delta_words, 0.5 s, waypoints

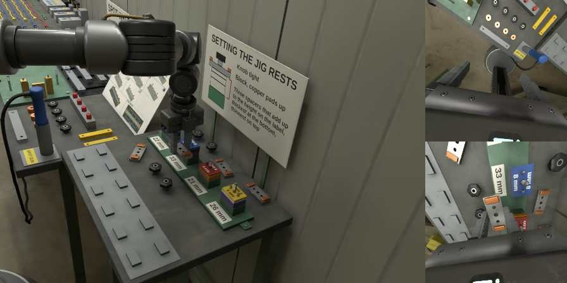R -34 580 870, 0 100 0, 81 0 59, 32. L -630 334 1094, 0 100 0, 79 0 -61, 110. Base. Camera 683, 5 53 84, 100 -10 0

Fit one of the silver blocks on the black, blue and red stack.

R left 36 up 32 away 162 cw 3 close 12 L right 0 tipaway 0 B500500500
